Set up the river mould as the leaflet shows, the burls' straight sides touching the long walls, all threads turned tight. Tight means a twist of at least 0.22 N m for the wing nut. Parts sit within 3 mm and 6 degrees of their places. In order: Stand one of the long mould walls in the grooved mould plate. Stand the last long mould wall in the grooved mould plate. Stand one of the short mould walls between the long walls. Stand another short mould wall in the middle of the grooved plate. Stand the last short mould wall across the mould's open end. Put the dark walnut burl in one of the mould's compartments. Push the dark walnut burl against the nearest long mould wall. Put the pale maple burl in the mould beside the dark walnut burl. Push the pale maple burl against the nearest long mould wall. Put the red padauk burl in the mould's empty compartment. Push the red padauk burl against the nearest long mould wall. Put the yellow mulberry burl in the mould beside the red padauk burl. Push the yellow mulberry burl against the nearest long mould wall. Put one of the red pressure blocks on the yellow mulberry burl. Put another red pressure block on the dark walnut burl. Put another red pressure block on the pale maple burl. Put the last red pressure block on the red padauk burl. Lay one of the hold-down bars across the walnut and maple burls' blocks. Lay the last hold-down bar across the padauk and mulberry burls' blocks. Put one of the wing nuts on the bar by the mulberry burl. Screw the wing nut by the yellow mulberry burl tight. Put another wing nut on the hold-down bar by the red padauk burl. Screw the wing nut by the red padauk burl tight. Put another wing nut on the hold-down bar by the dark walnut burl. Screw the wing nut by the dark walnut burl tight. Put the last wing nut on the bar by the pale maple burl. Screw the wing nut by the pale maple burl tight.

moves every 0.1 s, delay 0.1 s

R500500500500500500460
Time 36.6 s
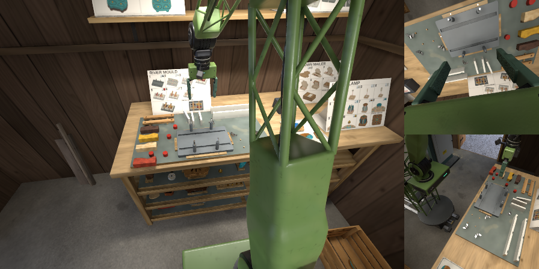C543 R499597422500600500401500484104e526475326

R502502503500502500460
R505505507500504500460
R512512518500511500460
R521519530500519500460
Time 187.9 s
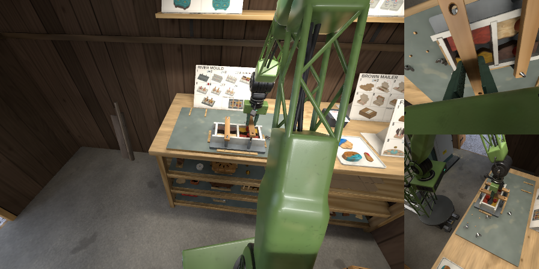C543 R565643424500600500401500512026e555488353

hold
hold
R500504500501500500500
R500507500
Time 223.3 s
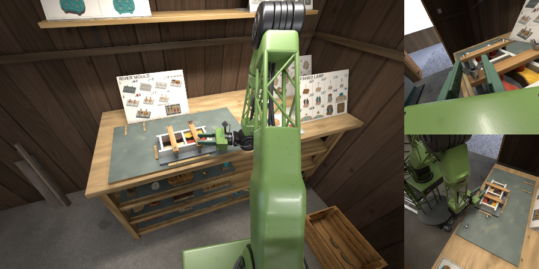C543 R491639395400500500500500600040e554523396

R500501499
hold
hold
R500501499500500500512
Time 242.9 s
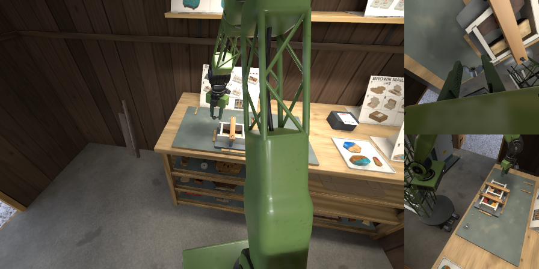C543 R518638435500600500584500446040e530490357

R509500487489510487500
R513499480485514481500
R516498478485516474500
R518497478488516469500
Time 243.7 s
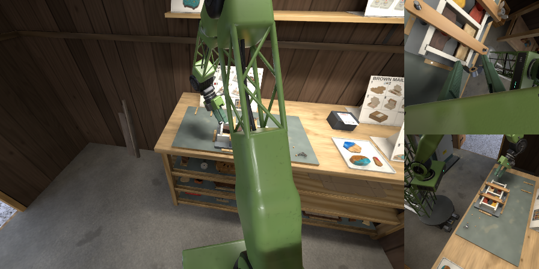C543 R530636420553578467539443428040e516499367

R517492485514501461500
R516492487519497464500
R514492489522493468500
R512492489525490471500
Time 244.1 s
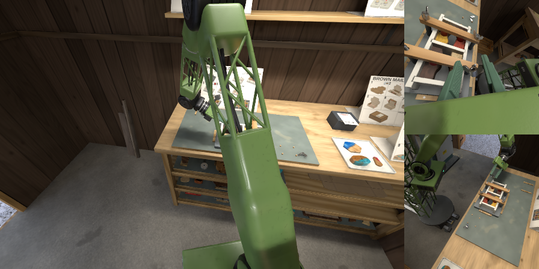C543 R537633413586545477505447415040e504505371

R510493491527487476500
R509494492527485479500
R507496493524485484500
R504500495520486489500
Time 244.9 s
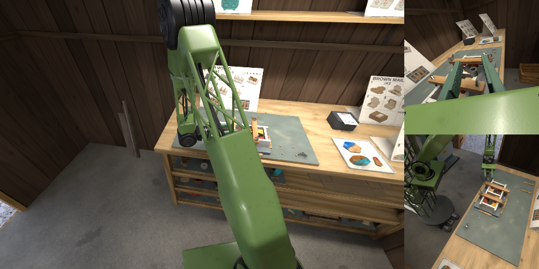C543 R543633408598500521521500402040e488519380

hold
hold
R501503501501500500500
R501506501
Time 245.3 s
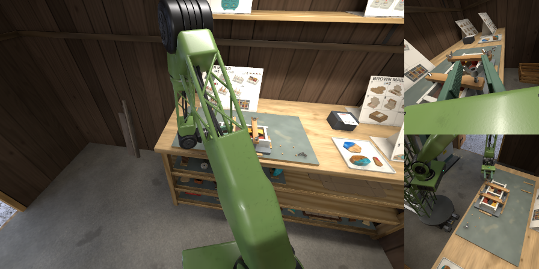C543 R543635408598500521521499402040e488520381

R501507501
R500506500
R500506500
R499507500
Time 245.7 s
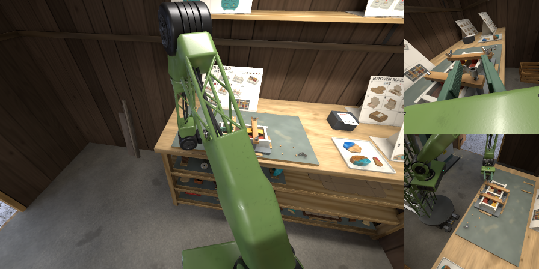C542 R544637408598499521521500402040e487523384

R500504500
R500502500
hold
hold
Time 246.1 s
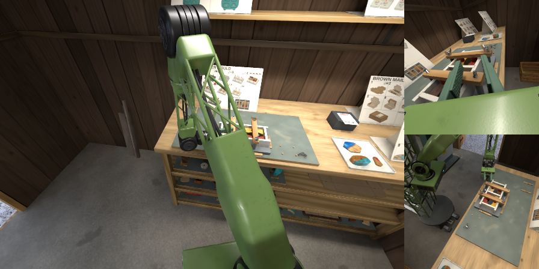C543 R544639408598500521521500402038e486524385

hold
hold
hold
hold
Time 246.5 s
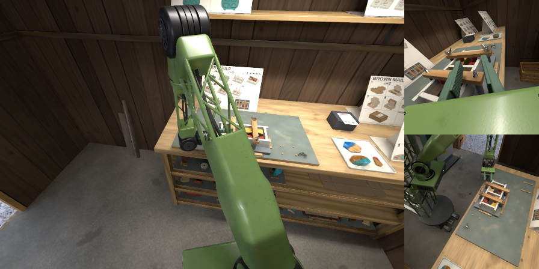C543 R544639408598500521521500402038e486524385

hold
hold
hold
hold
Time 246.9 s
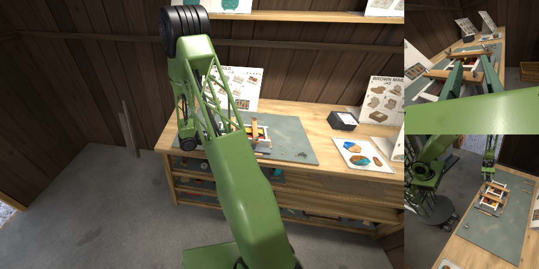C543 R544639408598500521521500402038e487524385

hold
hold
hold
hold
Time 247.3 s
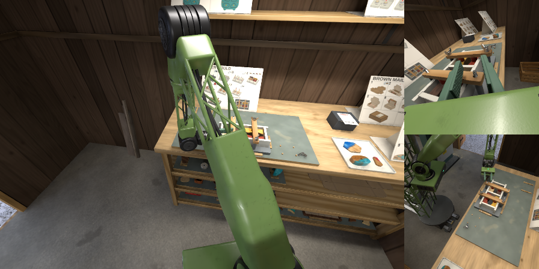C543 R544639408598500521521500402038e486524385

hold
hold
R500500500500500500509
hold
hold
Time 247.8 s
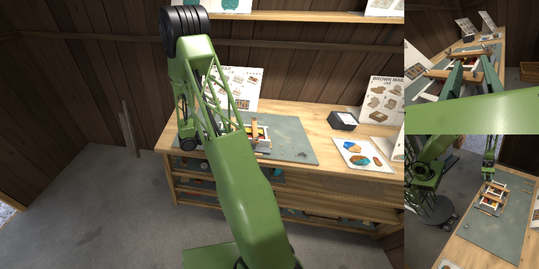C543 R544639408598500521521500402038e486524385

hold
R500499500
R500495500
R500487500
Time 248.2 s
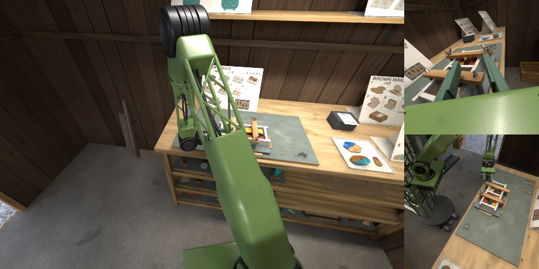C543 R544639408598500521521500402047e487524385

R500474500
R500463500
R500458499
R500462500
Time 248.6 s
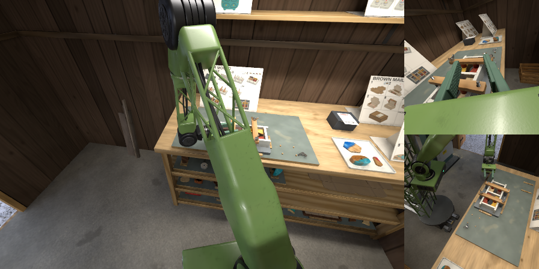C543 R544629408598500521521500402047e490515377

R500474500
R500486500
hold
hold
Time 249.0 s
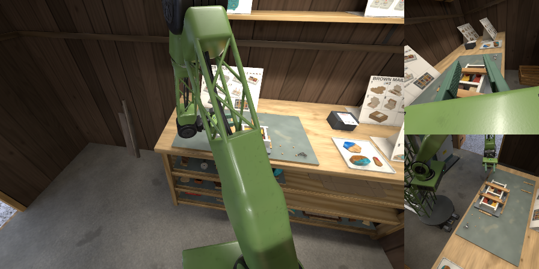C543 R544617408598500521521500402047e494506368

hold
R500500500
hold
B500500495
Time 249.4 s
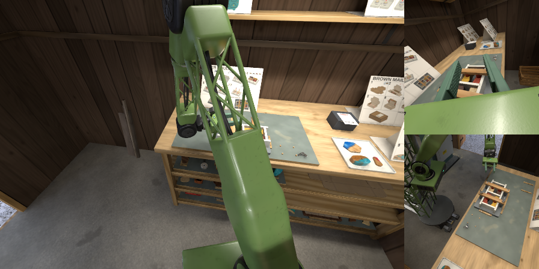C543 R543617408598500521521500402047e494505368

B500500482
B500500466
B500500452
B500500441
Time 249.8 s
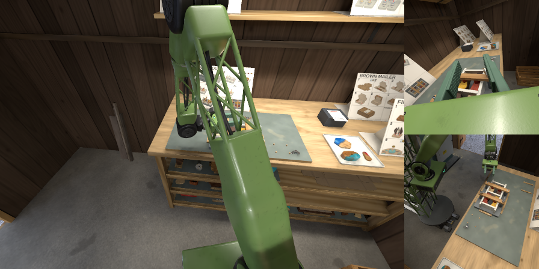C543 R544617408598500521521500402047e492505367

B500500433
B500500429
B500500429
B500500433
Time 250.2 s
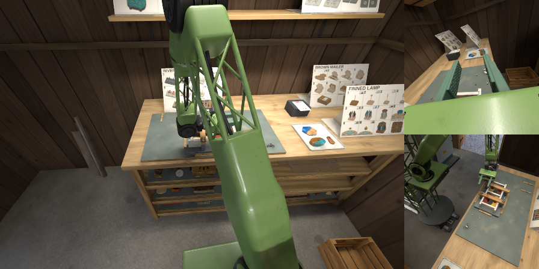C543 R544617408598500521521500402047e491505366

B500500441
B500500453
B500500467
B500500483
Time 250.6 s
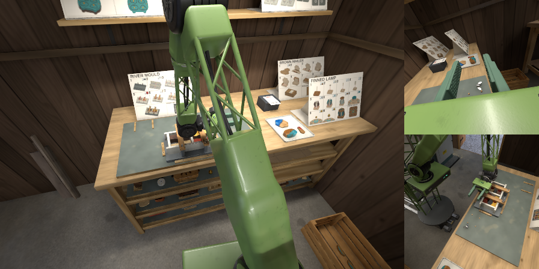C543 R543617408598500521521500402047e493505367

hold
hold
hold
hold
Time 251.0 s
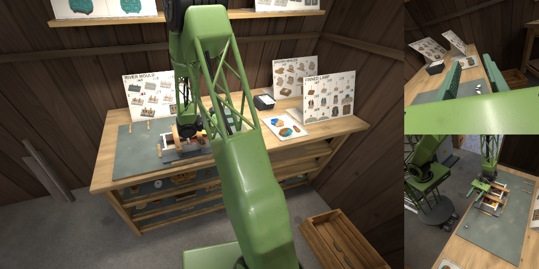C543 R543617408598500521521500402047e494505368

R502501500497503502485
R504502499493507505500
R509504498486514513500
R513507498480520521500
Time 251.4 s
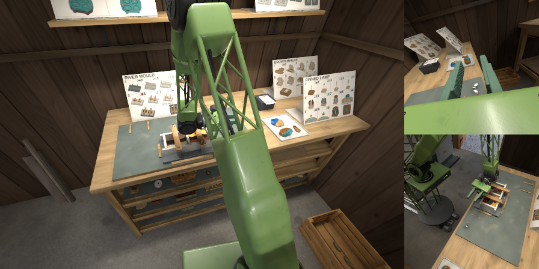C543 R545618408599506513514494401032e496504367

R516509498478522528500
R514510499479521532500
R512509500483518535500
R510509501489516537500
